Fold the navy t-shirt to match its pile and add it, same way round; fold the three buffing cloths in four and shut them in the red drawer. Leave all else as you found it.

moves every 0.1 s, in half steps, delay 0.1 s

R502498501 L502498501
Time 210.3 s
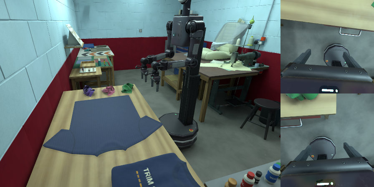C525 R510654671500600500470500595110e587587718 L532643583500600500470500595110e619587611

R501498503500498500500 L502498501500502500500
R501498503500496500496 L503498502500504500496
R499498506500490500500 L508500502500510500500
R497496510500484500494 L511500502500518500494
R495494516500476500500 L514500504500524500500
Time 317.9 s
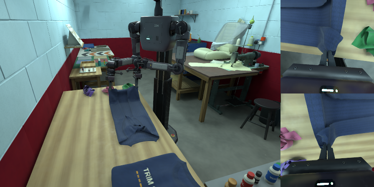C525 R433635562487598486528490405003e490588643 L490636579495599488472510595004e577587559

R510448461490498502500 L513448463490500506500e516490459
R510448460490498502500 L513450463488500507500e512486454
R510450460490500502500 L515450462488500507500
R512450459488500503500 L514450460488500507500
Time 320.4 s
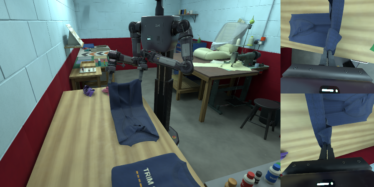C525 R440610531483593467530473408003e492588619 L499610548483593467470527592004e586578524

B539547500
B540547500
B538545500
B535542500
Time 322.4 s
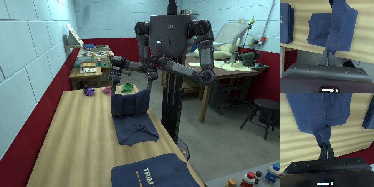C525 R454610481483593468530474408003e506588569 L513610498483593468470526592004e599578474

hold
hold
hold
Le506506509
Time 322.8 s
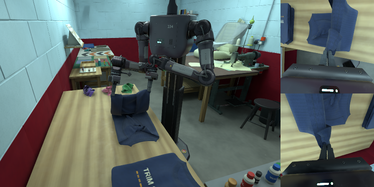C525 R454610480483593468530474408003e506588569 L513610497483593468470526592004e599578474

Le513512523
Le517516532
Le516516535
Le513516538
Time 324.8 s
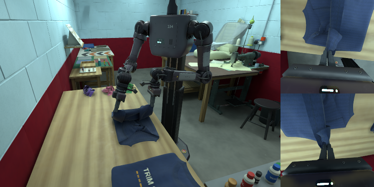C525 R460630460471594480529489405003e480583562 L518630477490599489472508596004e609587511

R512538465502500506500 L510540466511500500500
R513538467504502505500 L510540466512500502500
R513538467 L508540467512500502500
R512540465501500504500 L508540467513500501500
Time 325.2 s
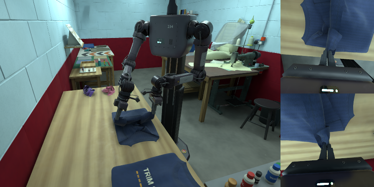C525 R462639452467593484528494404003e477579552 L520639469490599498472499596004e602588519

R510542466502500506500 L508540467513500501500
R511542468504500505500 L508540467511500500500
R511542468504500505500 L509540468511502500500
R511540468502500506500 L509540468512502502500
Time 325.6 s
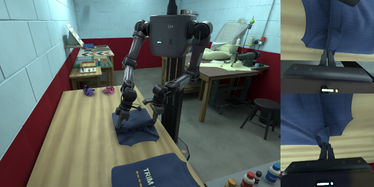C525 R464649444464592487528497404003e479574540 L522649461490599508473489596004e593588521

R509536473501500504500 L507538474512500502500
R507530480501500504500 L505530481509500501500
R506522487 L503520486506500500500
R504512494501500502500 L504512490
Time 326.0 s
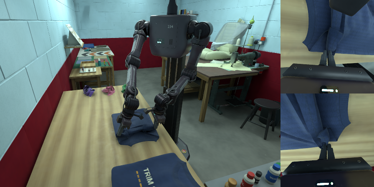C525 R466657438461591489528500404003e486568528 L523657456489598517474481595004e585587517

R502504499 L503506497502500499500
hold
R501498504
hold
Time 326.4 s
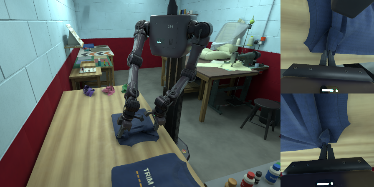C525 R466658437460591489528500404003e490564523 L523658455489598518473479594004e583587515

hold
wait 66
R500496504500500500540 L501500502500500500540
R500496504500500500540 L500500500500500500540
R501498504500500500540 L500498500500500500540
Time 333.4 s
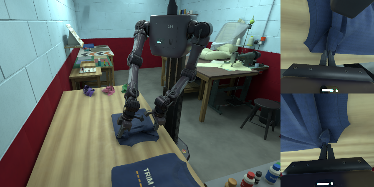C525 R466658437461591489528501404003e490564523 L523658455489598518473479594004e583587515

R501498504500500500540 L501498502500500500540
R501496504500500500540 L501498502498500501530
R500496504500500500527
L501498504500500500500
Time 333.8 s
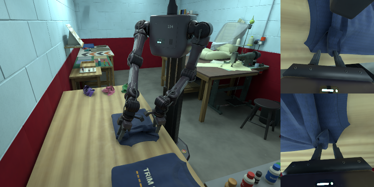C525 R466658437461591489528501404043e490564522 L523658454489598518473480594049e583587515

R500496506
hold
hold
hold
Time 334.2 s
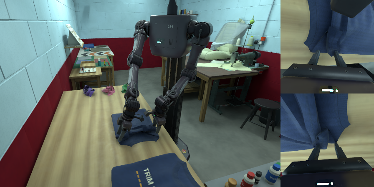C525 R466658437461591489528501404049e490564522 L523658455489598518473480594050e583587515

R501496504 L500498500
R501494504 L500496500
R501492504
R502492506 L501494502
R502492506 L501492502e497500488
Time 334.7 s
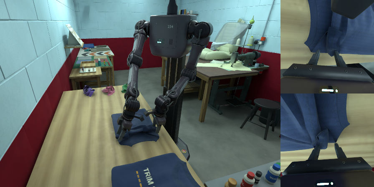C525 R466658437461591489528501404049e490564523 L523658454489598518473480594050e583587515

R504490505 L502492499
R504486505 L504488499497500499500
R507478506 L502480499496500500500
R507472508 L502474499496500500500
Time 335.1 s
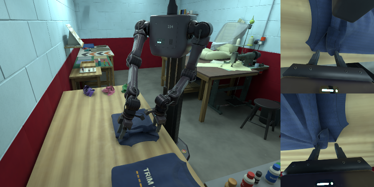C525 R467656437461591489528501404049e488566525 L524655454489598517473481594050e584587514

R510468509497500499500 L499470498495500498500
R509468507 L499470498495500498500
R509470505 L502472499495500498500
R506478504 L502478499
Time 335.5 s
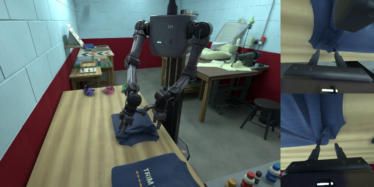C525 R469649438461591488528499404049e485569530 L524649453490599513473485595050e585587515

hold
hold
R501498502
hold
hold
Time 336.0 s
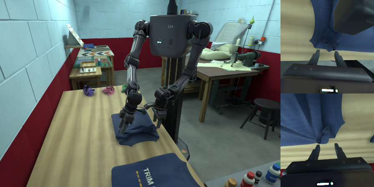C525 R470647438461591488528500404049e484570531 L524648453491599512473486595050e585587516

R500496504 L499498503
hold
hold
hold
R501492508499500496500 L500494506496500500500
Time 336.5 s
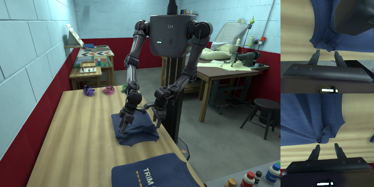C525 R469647438461591488528500404049e484570531 L524647453491599512473486595050e585587516

R500486515499500492500 L497488514493500498500
R493486531500500489500 L492484529495498498500
R487486542501498487500 L489486543494500496500
R481488555501498487500 L484488556492500497500
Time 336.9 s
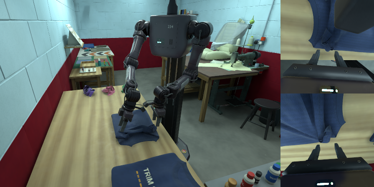C525 R469645441466593488528498404049e482573536 L523646456492599509472489595050e588588517

R479488562499500487500 L479488566495500498500
R476490570499500487500 L477488572495500498500
R475490572501500487500e515530565 L478490573492500497500
R477492572502500488500e526526559 L478494573495500498500
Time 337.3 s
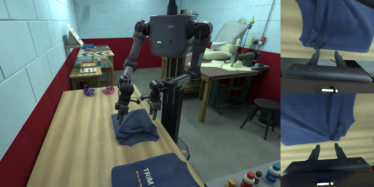C525 R464643454476596487528495404049e481580551 L518643469494600504472495596050e595588519

R478496569502500488500 L479496571495500498500
R478498565500500489500 L481498566495500498500
R481500559500500489500 L483498561495500498500
R483500554501498491500 L484500558495500498500
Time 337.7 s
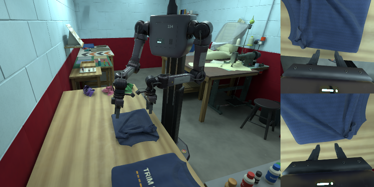C525 R459642470485598488528492404049e487585563 L513642485497600499472500596050e600588515

R486502551501498491500 L485502555494500496500
R487506553501500491500 L487506553494500496500
R485508553499500492500 L485508553495500498500
R484508552499500492500 L485508553495500498500
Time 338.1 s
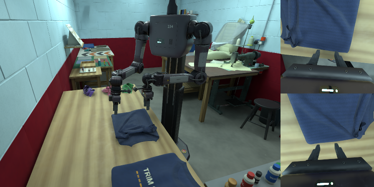C525 R455643481492599488528491404049e494587569 L510643497499600494472506596050e600588509

R486510551500500489500 L487510555494500496500
R485512549500500489500 L487512553494500496500
R487514548499500492500 L487514548495500498500
R490512540500500494500 L490512540497500497500
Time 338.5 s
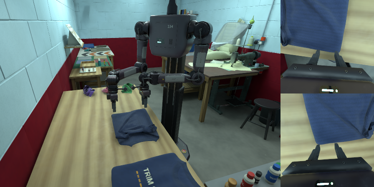C525 R451645493500599487527488405049e501588571 L506646509502599489472511595050e595588505

R494510533500498496500 L494510535497500497500
R496506521501498497500 L496506523
R498504512501500497500 L499504513
R500500506
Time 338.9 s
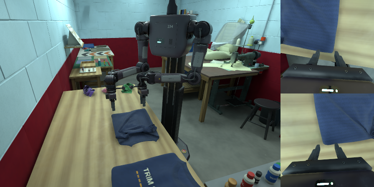C525 R449648500504599487528486405049e505588571 L504648516504599486472514595050e590588505

hold
hold
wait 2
R502498499
R504500499 L504498500
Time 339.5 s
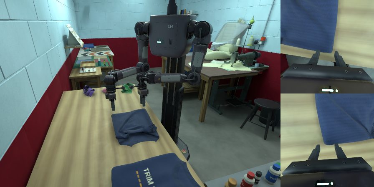C525 R449648501505599487527486405049e505588570 L504648517504599487472514595050e590588505

hold
hold
hold
R502504499 L503506501
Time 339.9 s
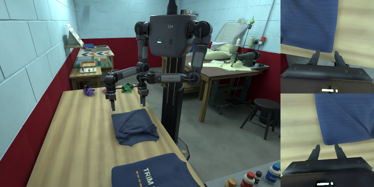C525 R449648500505599487527486405049e505588570 L504648517504599487472514595050e590588505

R504512499 L503514501
R503522497 L500524500
R501530497 L500530500
R501534497498500501500 L501534502
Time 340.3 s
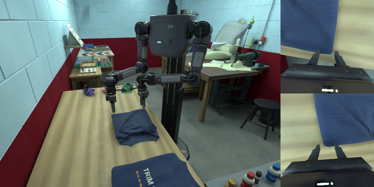C525 R449652500505599487527487405049e503588572 L504652517504599487472514595050e590588505

R503534497 L501536502
R506534498 L501536502
R503532497 L503532501
R503524497 L503524501
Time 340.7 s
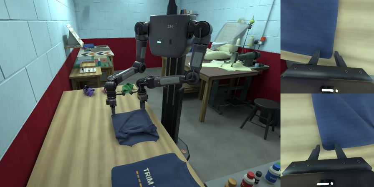C525 R449660499505599487527486405049e498588575 L503660517504599487472514595050e588587505

R501514497 L503516501
R502506499 L503508501
R503500501
hold
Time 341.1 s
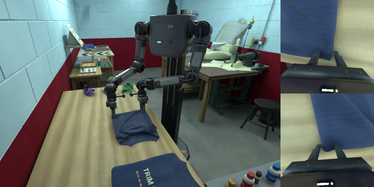C525 R449663499504599486528486405049e495588575 L503664517504599487472514595050e587587505

hold
R503500501
R503502501 L503502501
R502502499 L503506501
R502504499 L502506499
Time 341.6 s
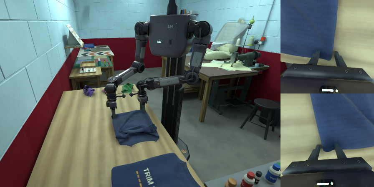C525 R449663499504599486527486405049e495588575 L504664517504599487472514595050e587587505

R502506499 L502506499
R504504499 L502506499
R504502499
hold
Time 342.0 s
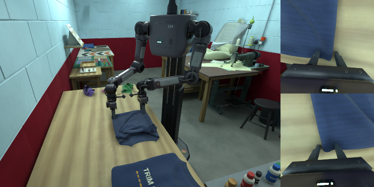C525 R449664499504599486527486405049e495588575 L504665517504599486472514595049e587587505

R502504499
hold
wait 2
R504502500501500502460 L502504499500500500460
R504502500501500502460 L502504499500500500460
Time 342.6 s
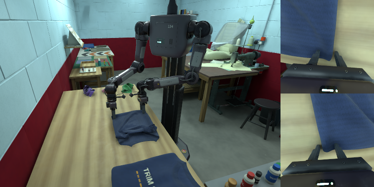C525 R449665498504599486527486405049e495588575 L504665517504599487472514595050e587587505

R503502501500500500460 L502504499500500500460
L502504499500500500460
R504502500502500499460 L503504503500500500490
R503504503502500499490 L505506502502500499490
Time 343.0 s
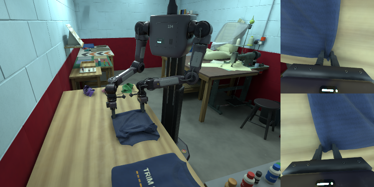C525 R449664498504599485527485405024e495588576 L503664517504599486472514595013e586587505

R501506504502500499491 L506510500502500499494
L506510500
R503508503 L504506499500500500491
L504504499500500500491
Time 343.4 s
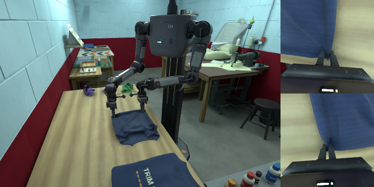C525 R449664498504599486527485405007e495588575 L503664517504599486472514595012e586587505

R501506504 L504506499500500500495
hold
hold
L504506499
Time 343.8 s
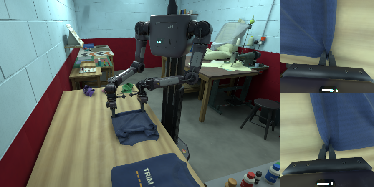C525 R449664498504599486527485405009e495588575 L503664517504599486472514595006e587587505

L504508499
R503504503
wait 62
Le492498486
Le485496478
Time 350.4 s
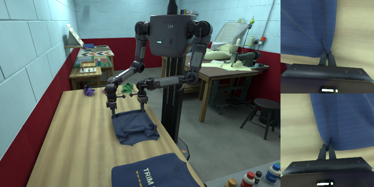C525 R449664498504599486527485405009e495588575 L503664517504599486472514595006e586587505

Le482496481
Le480494482
Le476492482
Le473490481
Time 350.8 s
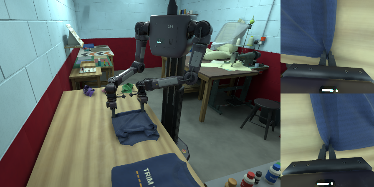C525 R449664498504599486527485405009e495588575 L503664517503599486472514595006e583586501

Le470488478
Le464486475
Le462482474
Le458478471
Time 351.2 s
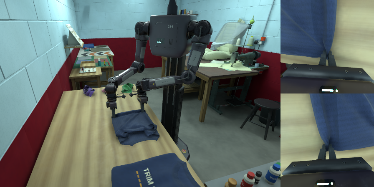C525 R449664498504599486527485405009e495588575 L503664517503599486472514595006e577584496

Le455474468
Le455472468
Le453468469
L506506500e453464469
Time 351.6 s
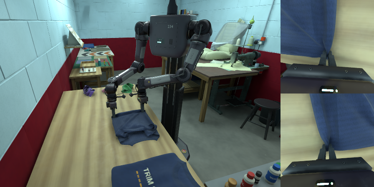C525 R449664498504599486527485405009e495588575 L503664517503599486473514595006e568579490

Le452460472
Le452458476
L506506498e451456481
Re486500503 Le464466486
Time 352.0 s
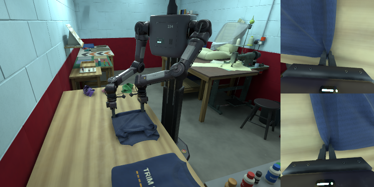C525 R449664498504599486527485405009e495588575 L503664517503599486472514595006e558570484

Re469496508 L506508498501500497500
Re457494511
Re452490510
Re450488509
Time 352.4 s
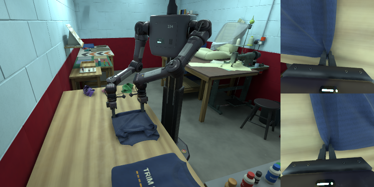C525 R449664498504599486527485405009e490587577 L503664517504599486473514595006e553566482

Re447484508
Re447482506
Re446480504
Re446478504
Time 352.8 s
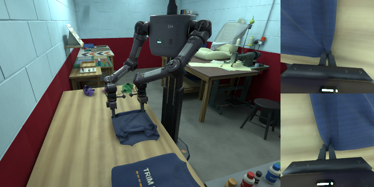C525 R449664498504599486527485405009e479584579 L503664517504599486473514595006e553566482

Re447476502
Re448474499
Re449472497
Re452470493
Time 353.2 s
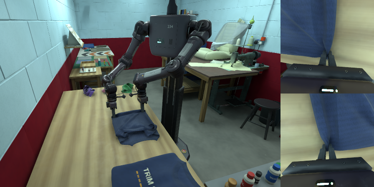C525 R449664498504599486527485405009e468579580 L503664517504599486473514595006e553566482

Re456470492
Re457468489
Re458468487
Re462468485
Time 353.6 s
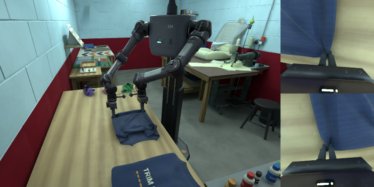C525 R449664498504599486527485405009e458572580 L503664517504599486473514595006e553566482

Re465468482
Re467466481
Re468468478
Re471468477
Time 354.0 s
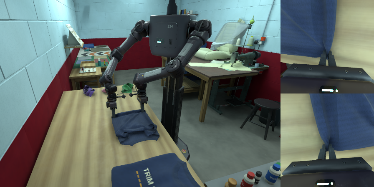C525 R449664498504599486527485405009e450565577 L503664517504599486473514595006e553566482

Re475468475
Re477468475
Re478468472
Re482468471
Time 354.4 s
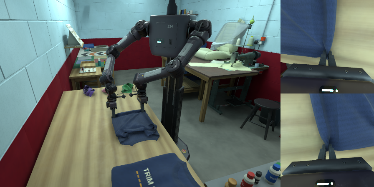C525 R449664498504599486527485405009e443557573 L503664517504599486473514595006e553566482

Re484468470
Re485470467
Re487470468 L506506498
R503502501 L507504495
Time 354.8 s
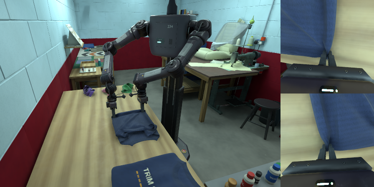C525 R449664498504599486527485405009e439550567 L503664517504599486473514595006e553566482

R504498499 L508500493
R505490496 L508490488
R506482489498500501500 L509482484497500499500
R507472484 L509472479e494482481
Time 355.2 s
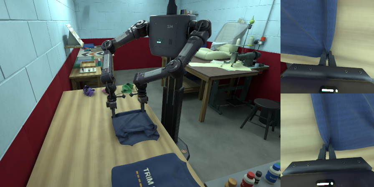C525 R449663498504599486527486405008e438547565 L504663516504599487473514595006e554566480

R508462482498500501500 L509462475497500499500e494478474
R509458479497500499500e492480490 L511456474497500499500e499480475
R509460479497500499500 L511456474496500500500e496476474
R508458477 L510458472495500498500e490468474
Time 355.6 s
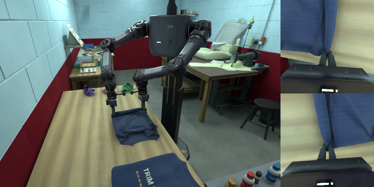C525 R450656494505599484527484405008e437544565 L505656511505599485473516595006e554562475

R508458477497500499500 L510458472e487462473
R509460479 L510458472497500499500e488458470
R509460479497500499500 L512458471497500499500e488456470
R509458479 L514458471497500497500e490458474
